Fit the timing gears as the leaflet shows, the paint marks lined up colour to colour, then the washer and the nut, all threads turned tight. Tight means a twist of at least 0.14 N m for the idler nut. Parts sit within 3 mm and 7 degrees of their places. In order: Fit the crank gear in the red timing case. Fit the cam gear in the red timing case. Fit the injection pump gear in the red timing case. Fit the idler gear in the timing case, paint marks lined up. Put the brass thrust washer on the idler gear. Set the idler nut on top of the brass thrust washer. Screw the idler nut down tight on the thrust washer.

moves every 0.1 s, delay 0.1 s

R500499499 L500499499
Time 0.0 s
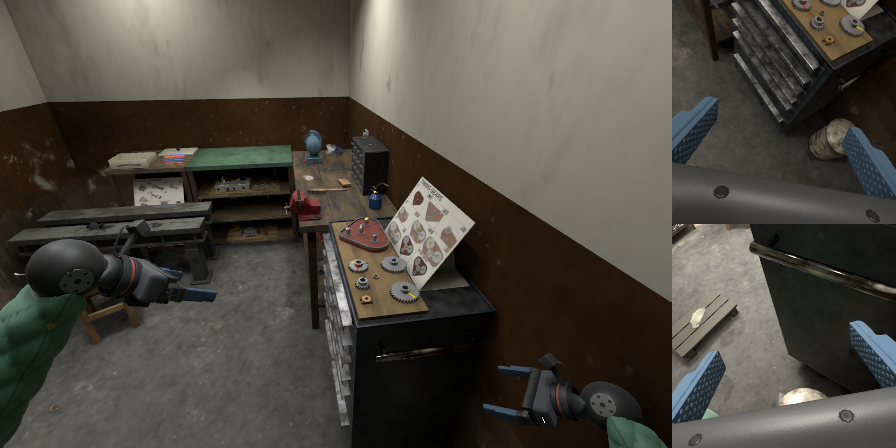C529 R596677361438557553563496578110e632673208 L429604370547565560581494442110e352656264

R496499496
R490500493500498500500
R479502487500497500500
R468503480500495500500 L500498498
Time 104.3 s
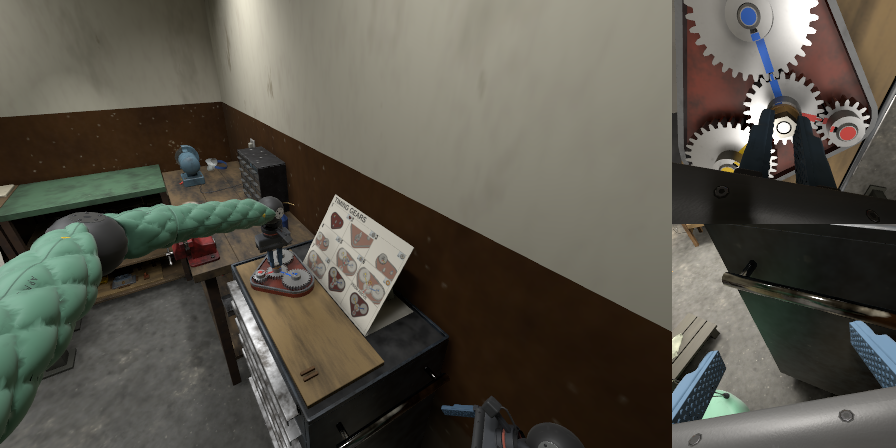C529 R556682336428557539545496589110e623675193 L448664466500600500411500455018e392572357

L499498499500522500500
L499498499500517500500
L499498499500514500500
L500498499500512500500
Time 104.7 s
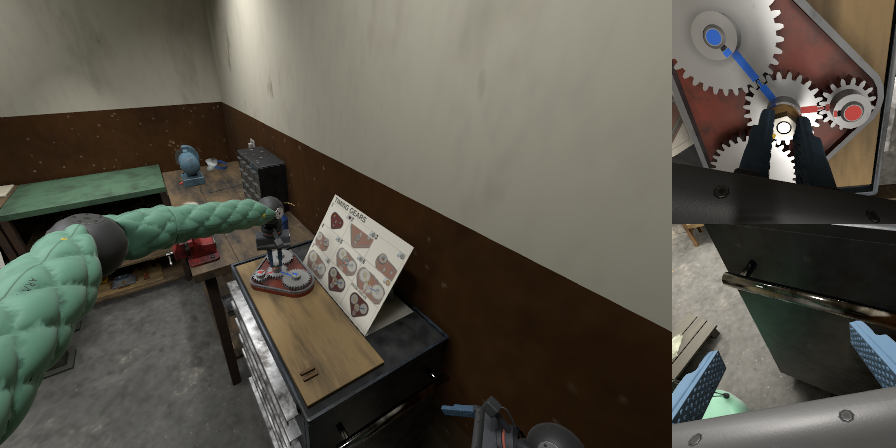C529 R556682336428557539545496589110e623675193 L448664466500600500401500485018e391573357

L500498499500510500500e513502505
L500498499500507500500
L499498499500505500500
L499498499500504500500
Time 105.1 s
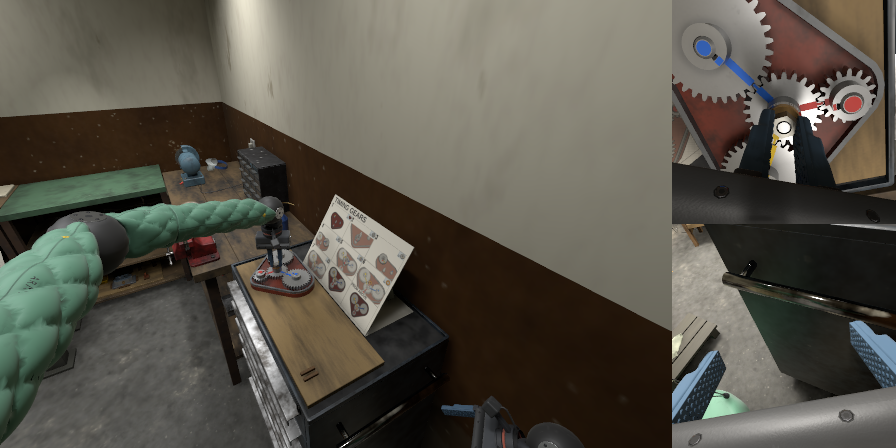C529 R556682336428557539545496589110e623675193 L448664466500600500400500495018e392572357

hold
L499498499501503500500
L499498499501503500500
hold
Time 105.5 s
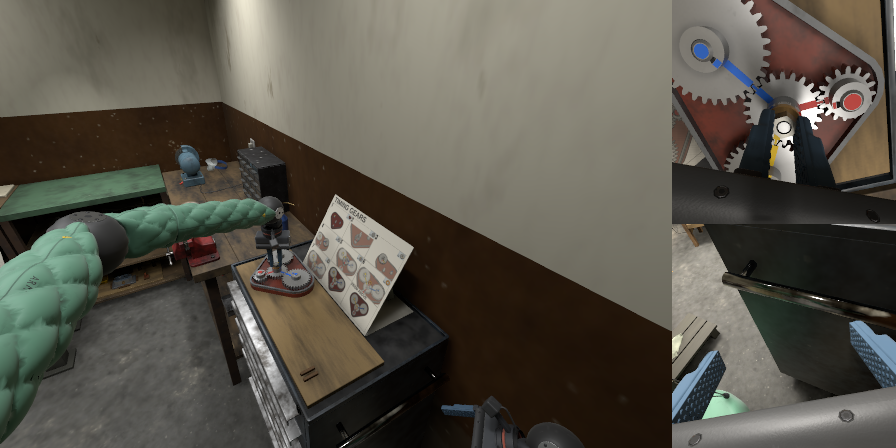C529 R556682336428557539545496589110e623675193 L448664466500600500400500499018e392572357

hold
L500497499500501500514
hold
L500496499
L499496498500501500529
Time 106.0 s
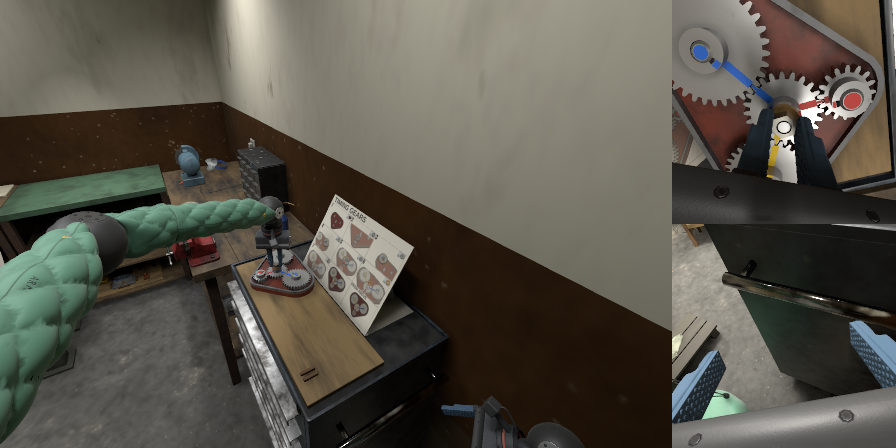C529 R556682336428557539545496589110e623675193 L448664466500600500400500500031e392572357

L499493498
L499488498
L500479498
L500470498
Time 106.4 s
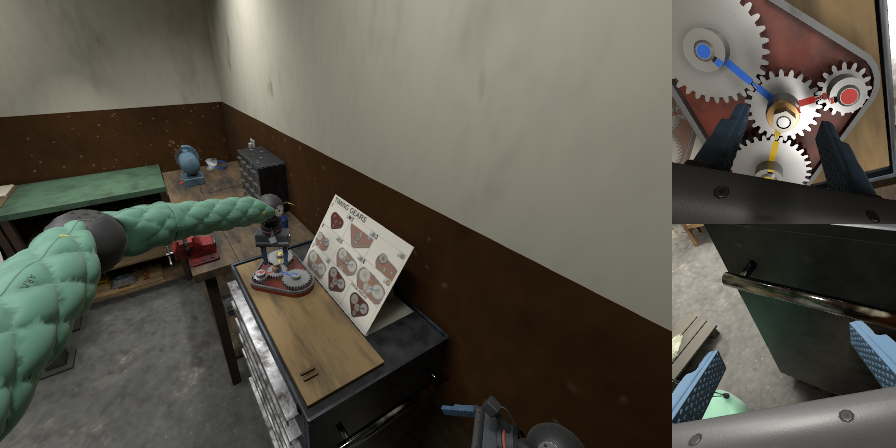C529 R556682336428557539545496589110e623675193 L448661466500600500400500501060e391570357

L500461499
L500457499
L499457499
L499461499
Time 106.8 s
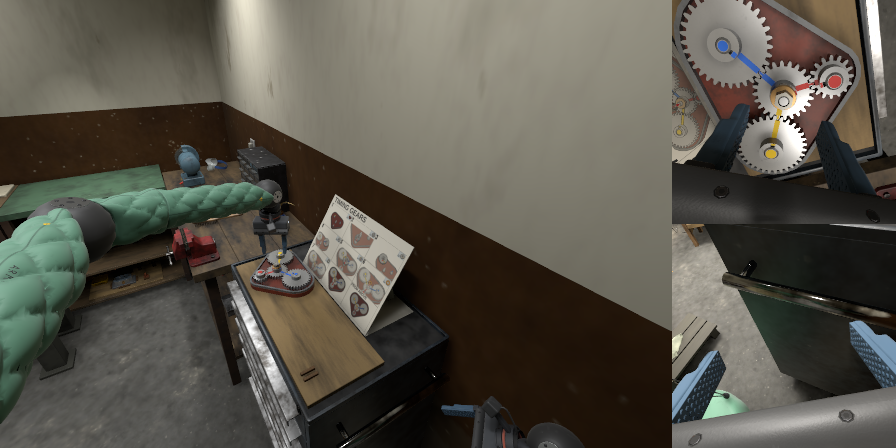C529 R556682336428557539545496589110e623675193 L448648466500600500400500501060e389563356

L499468499
L499474499
L499482499
L499488499
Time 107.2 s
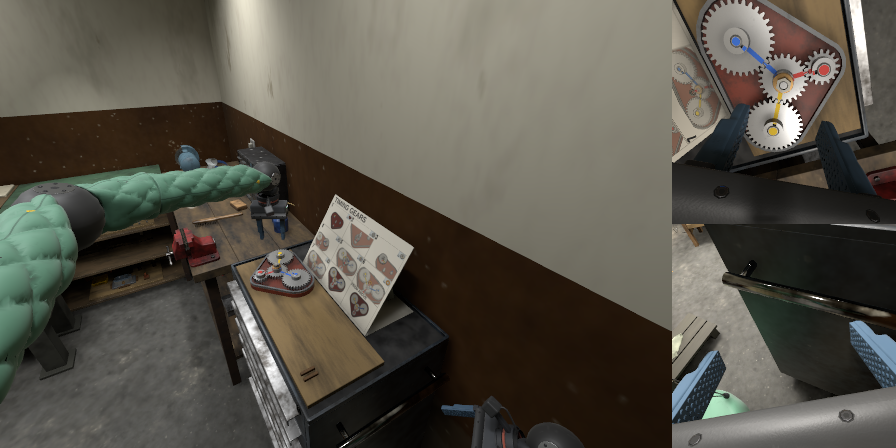C529 R556682336428557539545496589110e623675193 L448635466500600500400500501060e387557356

L500493499
hold
hold
hold
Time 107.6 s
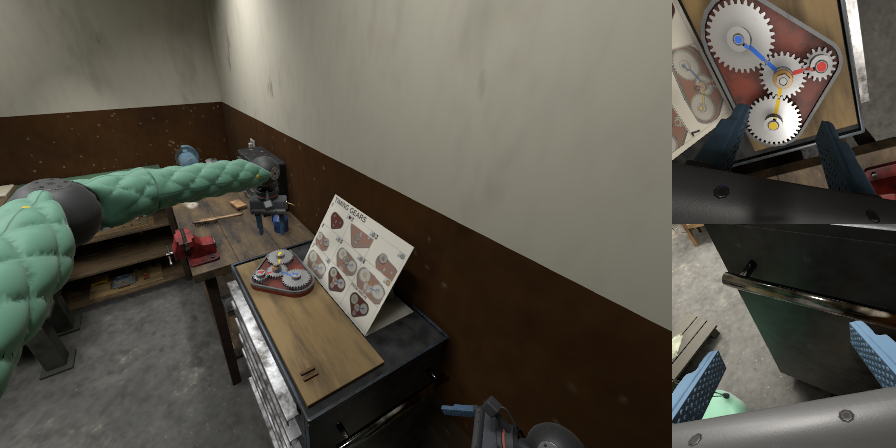C529 R556682336428557539545496589110e623675193 L447632466500600500400500501060e387556356

hold
hold
L500499497
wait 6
L499498498
hold
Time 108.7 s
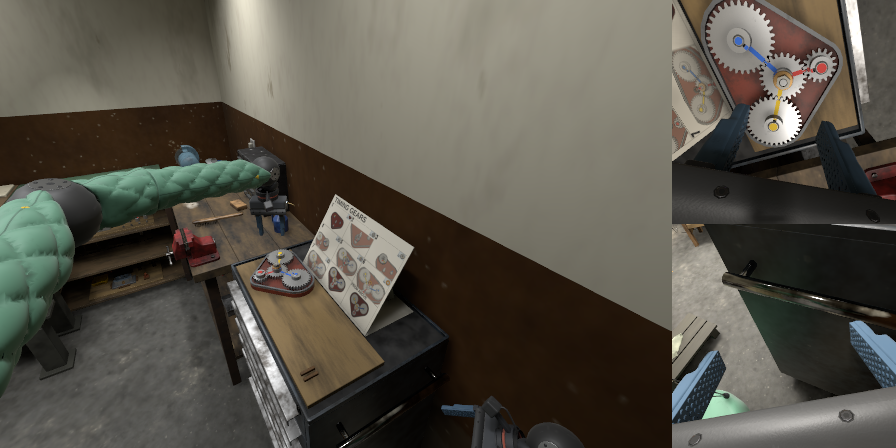C529 R556682336428557539545496589110e623675193 L448632466500600500400500501060e387556356

hold
hold
hold
hold
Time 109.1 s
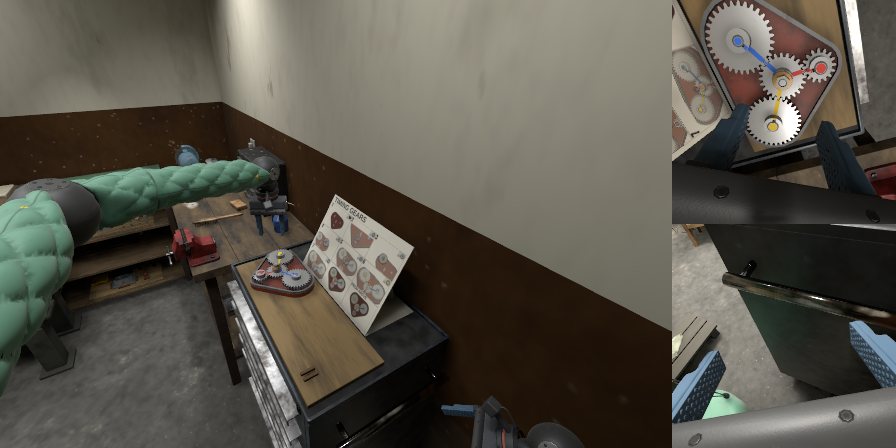C529 R556682336428557539545496589110e623675193 L447632466500600500400500501060e386556356

hold
hold
hold
hold
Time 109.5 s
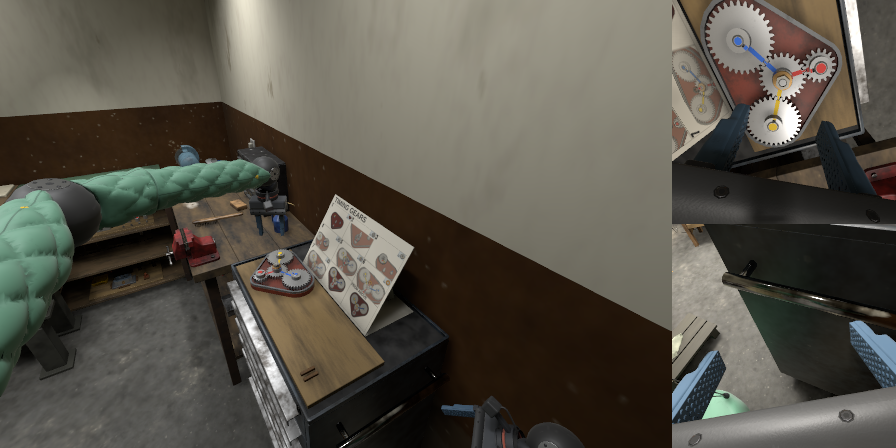C529 R556682336428557539545496589110e623675193 L447632466500600500400500501060e386556356

done
